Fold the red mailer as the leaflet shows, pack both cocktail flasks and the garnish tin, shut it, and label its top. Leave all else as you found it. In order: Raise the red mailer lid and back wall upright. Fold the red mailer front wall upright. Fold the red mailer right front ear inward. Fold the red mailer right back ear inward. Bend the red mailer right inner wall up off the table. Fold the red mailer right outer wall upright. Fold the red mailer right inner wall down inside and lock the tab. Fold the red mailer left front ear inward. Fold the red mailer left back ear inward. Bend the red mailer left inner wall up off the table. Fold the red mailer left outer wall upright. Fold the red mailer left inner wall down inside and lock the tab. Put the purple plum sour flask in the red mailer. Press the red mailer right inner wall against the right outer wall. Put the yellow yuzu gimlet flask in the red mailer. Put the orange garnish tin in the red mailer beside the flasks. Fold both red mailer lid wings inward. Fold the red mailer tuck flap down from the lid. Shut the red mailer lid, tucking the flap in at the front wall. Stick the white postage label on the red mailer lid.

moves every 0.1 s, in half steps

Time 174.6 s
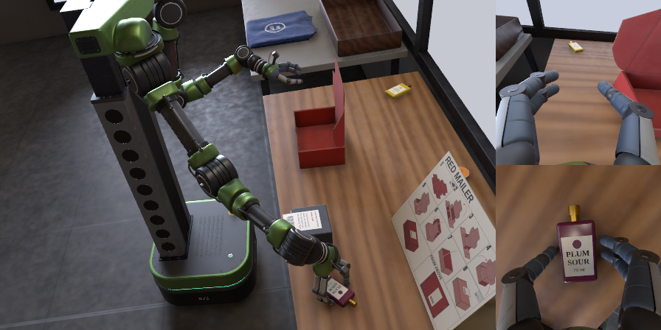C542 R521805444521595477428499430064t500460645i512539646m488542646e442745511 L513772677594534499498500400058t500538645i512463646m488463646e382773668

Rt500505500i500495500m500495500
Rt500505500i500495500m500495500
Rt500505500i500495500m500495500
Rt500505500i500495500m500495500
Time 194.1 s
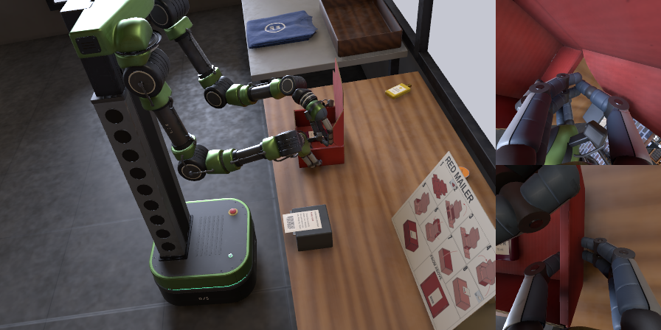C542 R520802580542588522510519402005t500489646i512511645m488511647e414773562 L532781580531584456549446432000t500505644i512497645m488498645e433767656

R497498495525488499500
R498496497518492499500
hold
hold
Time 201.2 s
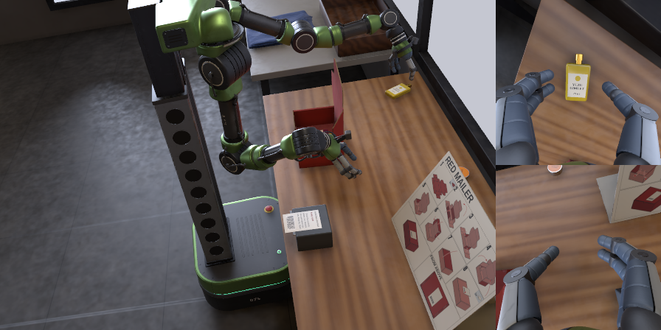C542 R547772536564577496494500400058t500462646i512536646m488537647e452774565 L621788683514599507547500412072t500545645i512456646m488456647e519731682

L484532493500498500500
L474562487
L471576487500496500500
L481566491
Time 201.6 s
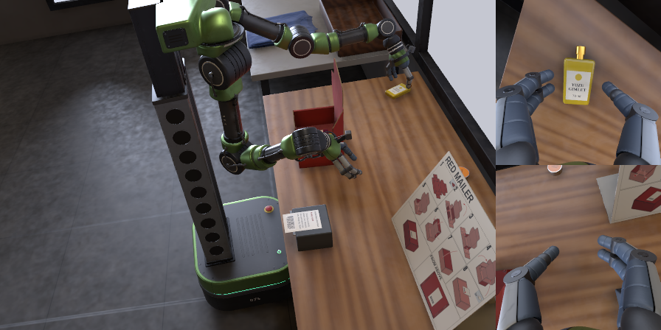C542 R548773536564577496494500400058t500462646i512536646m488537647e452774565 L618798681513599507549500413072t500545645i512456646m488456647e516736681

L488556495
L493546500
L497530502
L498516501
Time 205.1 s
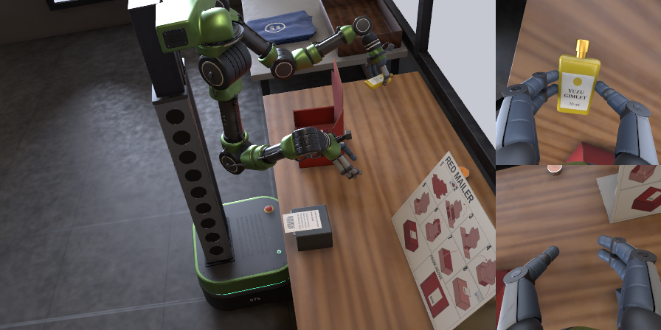C542 R548773536564577496494500400058t500462646i512536646m488537647e452774565 L593787676515599507541500409051t500532645i512465647m488464647e497756677

L374480474499512503500
L374482474499512503500
L372484480499512503500
L373488484499512503500
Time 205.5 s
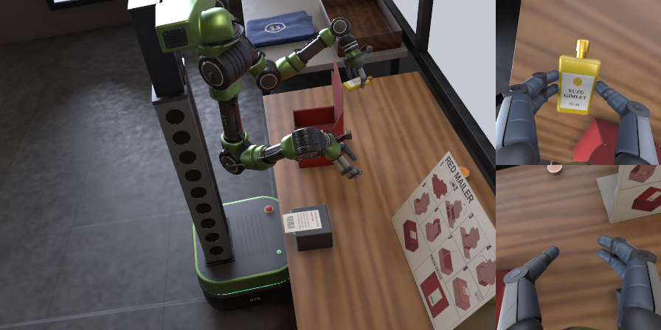C542 R548773536564577496494500400058t500462646i512536646m488537647e452774565 L570783671515599505535500406051t500532645i512465647m488464647e481766675

L371490490501512502500
L370494492501510502500
L370494495499510503500
L370494495499510503500
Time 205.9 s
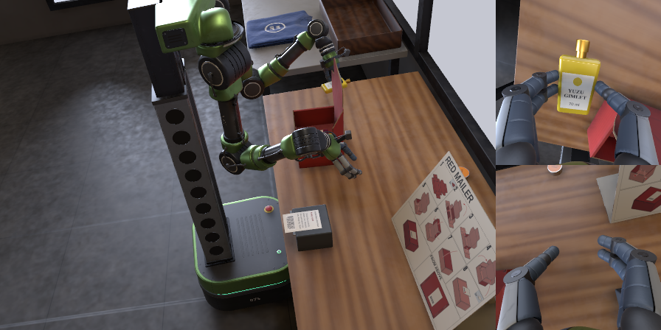C542 R548773536564577496494500400058t500462646i512536646m488537647e452774565 L547782670515599505529500404051t500532645i512465647m488464647e463772673

L370494492498510501500
L372496487500510500500
L379494476500510500500
L405494444501512502500
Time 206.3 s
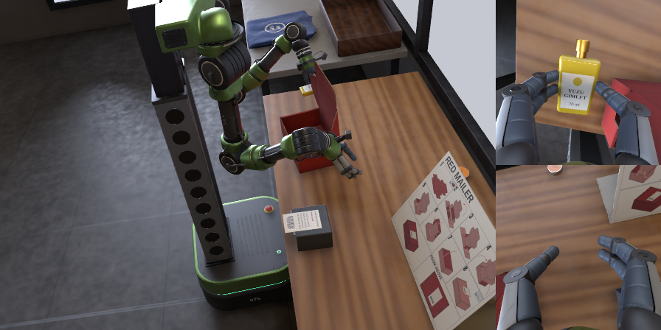C542 R548772536564577496494500400058t500462646i512536646m488537647e452774565 L525781667516599504523500403051t500532645i512465647m488464647e444775670

L437494412501512502500
L474496388501512502500
L498498378499512503500
L512498375498510501500
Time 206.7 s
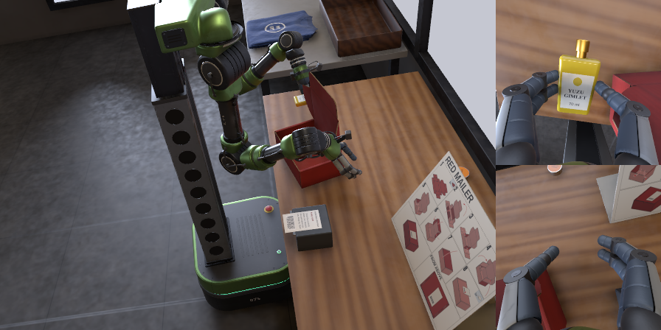C542 R548773536564577496494500400058t500462646i512536646m488537647e452774565 L520781647515599503515501401051t500532645i512465647m488464647e438775670

L517496374498510501500
L514496374500510500500
L514494374499512498500
L512492375499512498500
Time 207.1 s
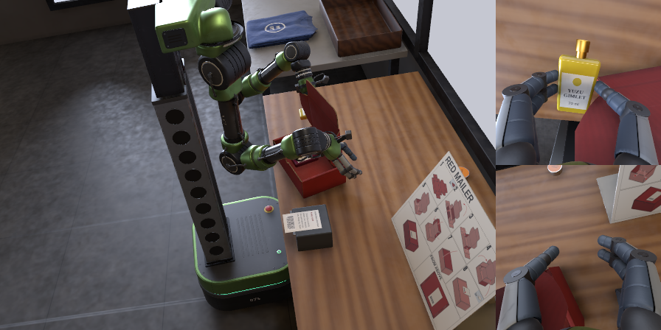C542 R548772536564577497494500400058t500462646i512536646m488537647e452774565 L523781625515599502508501400051t500531645i512465647m488463647e446774668

L512488375497512499500
L511488376497510499500
L511490385497510499500
L505494421
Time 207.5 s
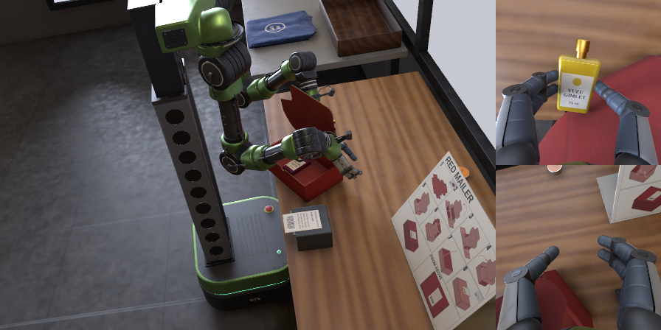C542 R548773536563577497494500400058t500462646i512536646m488537647e452774564 L526779603516599501502500400051t500532645i512465647m488463647e456773660

L501496462
hold
hold
hold
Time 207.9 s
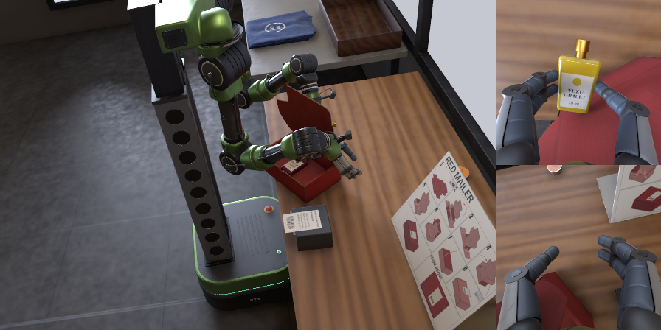C542 R548773536564577497494500400058t500462646i512536646m488537647e452774565 L526779600516599500501500400051t500532645i512465647m488463647e458772658

hold
hold
L500498504
hold
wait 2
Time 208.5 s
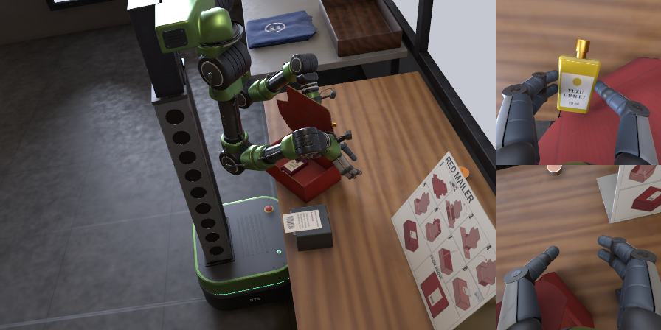C542 R548773536564577497494500400058t500462646i512536646m488537647e452774565 L526779600516599500501500400051t500532645i512465647m488463647e458772658

R502492499 L508494514
R507484496 L520488526
R511478496 L529484541
R511478496 L528480551
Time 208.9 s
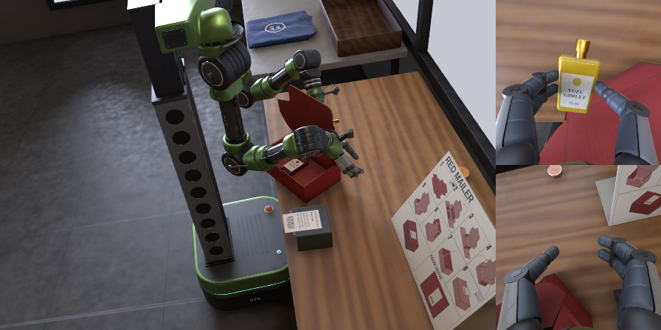C542 R549770535564577497494500400058t500462646i512536646m488537647e454774563 L530777605516599500501499400051t500532645i512465647m488463647e460772658

R511478496 L515474565
R510476494 L500470579
R510476494 L491468587502500499500t500486497i500518496m500510498
R510478494 L487470584
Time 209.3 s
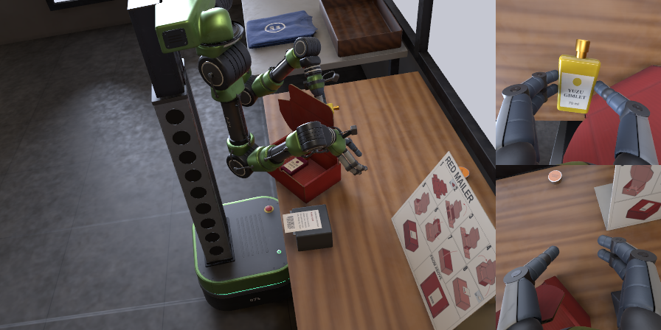C542 R552766534564577497494500400058t500462646i512536646m488537647e458775560 L531772619516599500501499400051t500532645i512465647m488463647e460772661

R508486498 L489478560
L494488534
hold
R497498499 L498498504
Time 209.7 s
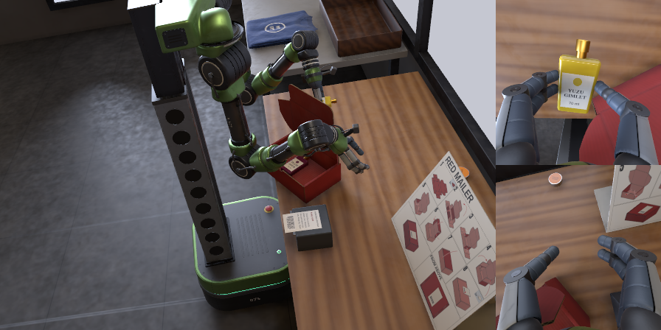C542 R553765534564577497494500400058t500462646i512536646m488537647e460774558 L530770625516599500501500400051t500532645i512465647m488463646e460772663

hold
hold
hold
L498498501
hold
hold
R497498502
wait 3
R498496501 L498496501
R498490501e500490500 L498488501e502490499
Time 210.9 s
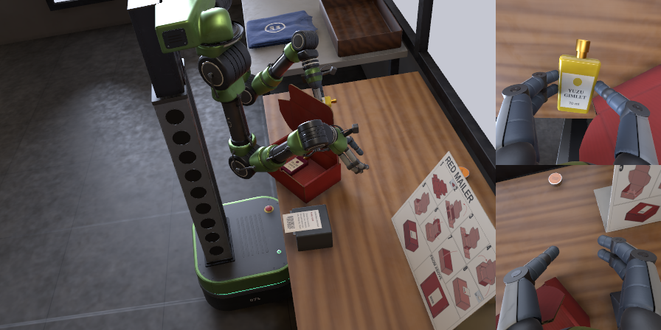C542 R552765534564577496494500400058t500462646i512536646m488537647e460774558 L530770625516599500501500400051t500532645i512465647m488463646e460772663

R498478501e500480500 L498478501e502480499
R498466501e500466500 L498466501e500466500
R497456502e500458500 L497456502e500456500
R497446502e503452498 L497446502e504450500
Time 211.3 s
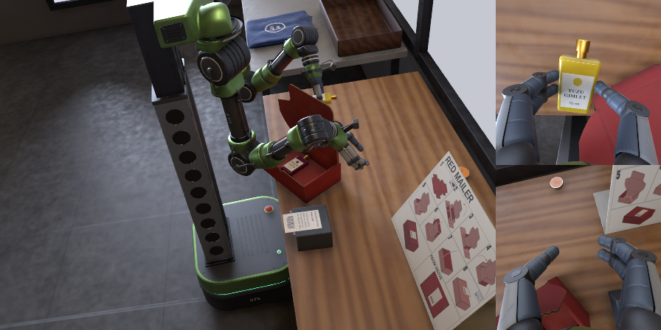C542 R552760534564577497494500400058t500462646i512536646m488537647e460769558 L530765625516599500501500400051t500532645i512465647m488463646e460767663

R498440501e507450496 L498440501e508448498
R498440501e507450496 L498440501e508448498
R498444501e503450498 L498446501e504450500
R498448501e502450499 L497448502e502450499
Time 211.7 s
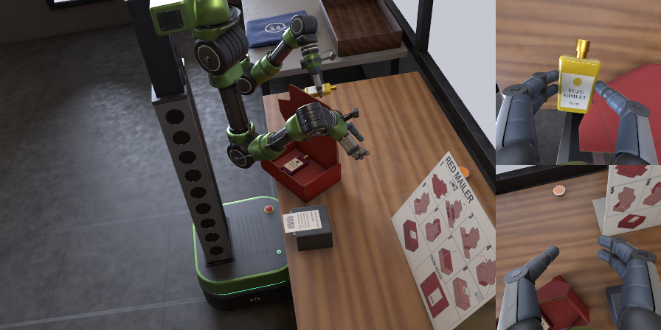C542 R552749534564577497494500400058t500462646i512536646m488537647e461760558 L530754625516599500501500400051t500532645i512465647m488463646e461758663

R498448501e502450499 L497448502e502450499
R498450501e500450500 L497450502e500450500
R498448501e500450500 L497450499e502450499
R498448501e500450500 L497450499e502450499
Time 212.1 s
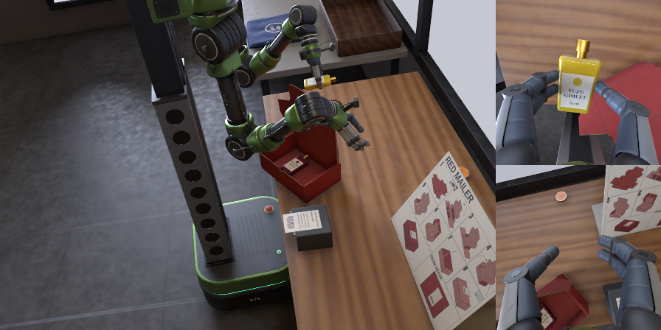C542 R553740534564577497494500400058t500462646i512536646m488537647e461751558 L530745625516599500501500400051t500532645i512465647m488463646e461749663

R498448501e500450500 L498450501e502450499
R497448502e500450500 L498448501e502450499
R497450502e498450501 L498450501e500450500
R497450502e498450501 L497450502e500450500
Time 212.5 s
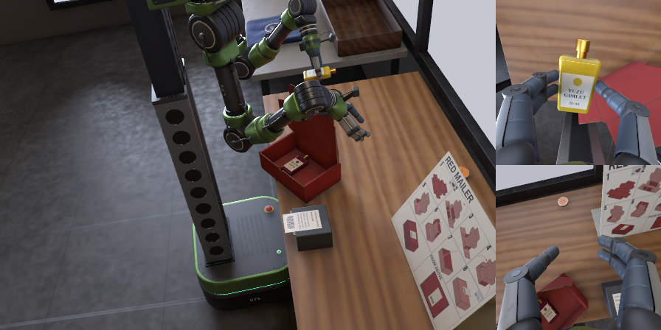C542 R552731534564577497494500400058t500462646i512536646m488537647e461742558 L530736625516599500501500400051t500532645i512465647m488463646e461740663

R498450501e500450500 L497450502e500450500
R498450501e500450500 L497450502e502450499
R498450501e500450500 L498450501e502450499
R497450499e500450500 L498450501e502450499
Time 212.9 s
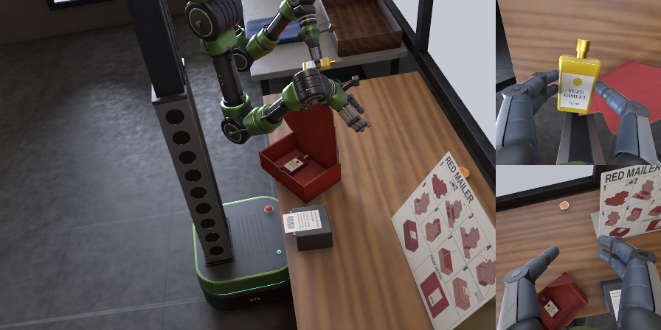C542 R553722534564577496494500400058t500462646i512536646m488537647e461733558 L530727625516599500501500400051t500532645i512465647m488463646e461731663

R496448500e500450500 L498448501e502450499
R497448502e500450500 L497448502e502450499
R497450502e500450500 L497450502e500450500
R498454501e498450501 L497454502e498450501
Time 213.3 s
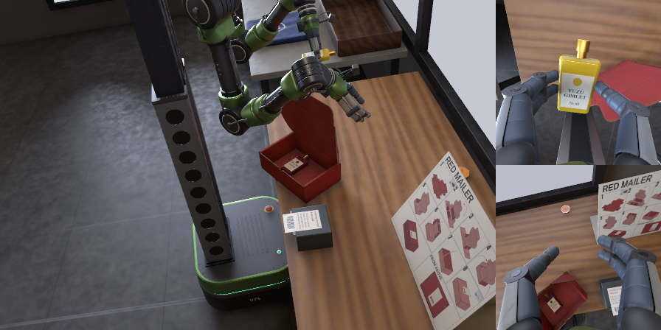C542 R552713534564577497494500400058t500462646i512536646m488537647e461725558 L530718625516599500501500400051t500532645i512465647m488463646e461722663

R498460501e493450504 L498462501e492452502
R498470501e493462504 L498472501e494462501
Re495478503 L497482502e497478502
hold
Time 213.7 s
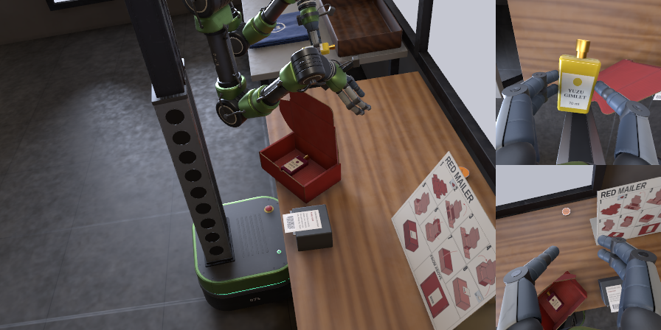C542 R553708534564577496494500400058t500462646i512536646m488537647e460717558 L530713625516599500501500400051t500532645i512465647m488463646e460715663

R497496502
hold
hold
hold
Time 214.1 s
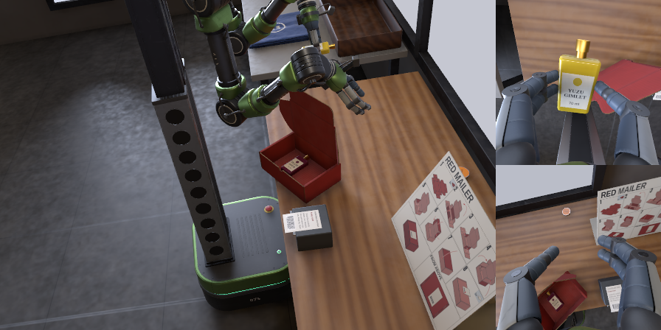C542 R553708534564577497494500400058t500462646i512536646m488537647e460717558 L530713625516599500501500400051t500532645i512465647m488463646e460715663

B500499500
B499493503
L497498499 B497482507
B494471510
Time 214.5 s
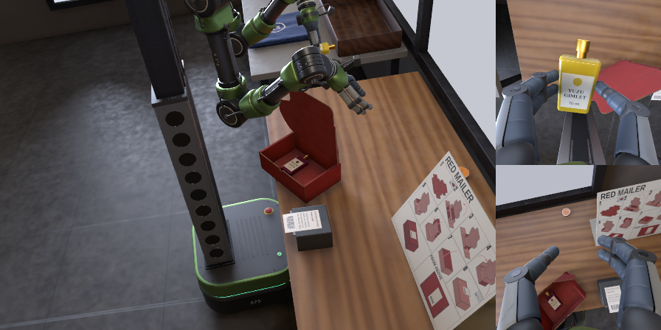C542 R553707532564577497496499400058t500462646i512536646m488537647e461717555 L530713623516599500502499400051t500532645i512465647m488463646e459715660

B493462513
B492454516
B491447519
B490443520
